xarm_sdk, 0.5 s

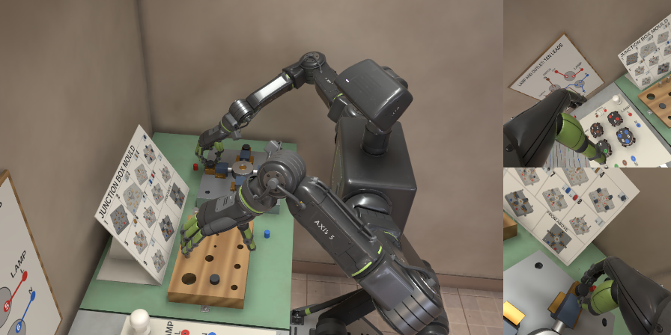R 493 -319 95, 0 0 -100, 99 15 0, 24, tips 15 27 125, 24 67 126, 6 66 126, -10 40 66, -22 39 60. L 353 389 471, 0 0 -100, -100 0 0, 96, tips 15 12 123, 21 -106 124, 4 -106 125, -13 -107 122, -28 -104 102. Base. Camera 255 1013 1173, 5 -77 -63, -100 -9 3
right.set_servo_cartesian([493.3, -319.2, 95.0, 179.9, 0.1, 98.3])
right.set_gripper_position(213)
right.move_thumb(15.1, 27.3, 124.8)
right.move_index(23.6, 66.6, 126.3)
right.move_middle(6.4, 66.2, 125.8)
right.move_ring(-9.8, 39.8, 66.2)
right.move_little(-21.5, 38.7, 59.9)
left.set_servo_cartesian([352.7, 389.1, 470.5, 179.9, -0.1, -90.0])
left.set_gripper_position(850)
left.move_thumb(15.0, 12.0, 123.1)
left.move_index(21.1, -105.7, 124.2)
left.move_middle(4.0, -106.2, 125.3)
left.move_ring(-12.6, -106.9, 121.5)
left.move_little(-28.2, -104.4, 102.2)
base.move(0.0, 0.0, 0.0)

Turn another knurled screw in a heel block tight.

right.set_servo_cartesian([492.9, -319.4, 94.4, 180.1, 0.0, 70.9])
right.set_gripper_position(41)
right.move_thumb(18.3, 58.2, 112.6)
right.move_index(21.1, 49.3, 119.9)
right.move_middle(5.5, 51.1, 119.2)
right.move_ring(-9.8, 39.8, 61.4)
right.move_little(-20.2, 40.0, 55.0)
left.set_servo_cartesian([352.5, 389.2, 470.5, 179.8, -0.1, -90.0])
base.move(-0.1, 0.0, 0.0)
